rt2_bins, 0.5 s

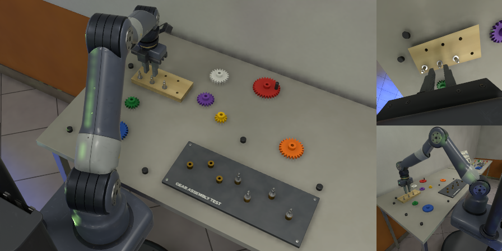R 582 172 77, 1 0 -100, -1 -100 0, 24. Base. Camera -330 -480 1177, 54 30 -78, 49 -87 0

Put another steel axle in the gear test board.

0 127 126 106 128 128 130 214 128 128 128
